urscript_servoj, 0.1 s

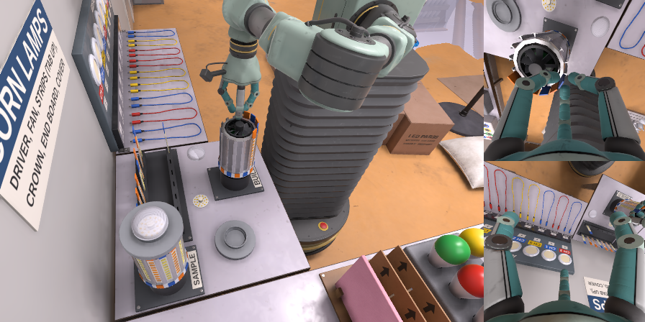R joints 128 4 -102 54 -103 133 92, 522 -22 1239, 0 0 -100, 0 100 0, 142, tips 0 -82 147, 71 41 147, -71 41 147. L joints 113 52 -105 130 -113 106 8, 377 248 992, 1 8 -100, 83 -56 -3, 16, tips 0 16 146, 15 -9 146, -13 -7 146. Torso joints 341. Base. Camera 450 822 1449, -11 -66 -75, -99 9 7
servoj([2.2365, 0.0722, -1.7750, 0.9487, -1.8004, 2.3256, 1.6062]) # right
rq_move(0) # right
set_thumb([0.000, -0.082, 0.147]) # right
set_index([0.071, 0.041, 0.147]) # right
set_middle([-0.071, 0.041, 0.147]) # right
servoj([1.9749, 0.9153, -1.8411, 2.2732, -1.9733, 1.8513, 0.1368]) # left
rq_move(227) # left
set_thumb([0.000, 0.016, 0.146]) # left
set_index([0.015, -0.009, 0.146]) # left
set_middle([-0.013, -0.007, 0.146]) # left
set_torso([0.341])
set_base([0.000, 0.000, 0.0000])

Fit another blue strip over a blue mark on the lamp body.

servoj([1.9821, 0.9164, -1.8382, 2.2743, -1.9675, 1.8571, 0.1338]) # left
rq_move(221) # left
set_thumb([0.000, 0.017, 0.147]) # left
set_index([0.016, -0.009, 0.146]) # left
set_middle([-0.016, -0.008, 0.147]) # left
set_base([0.000, 0.000, 0.0001])
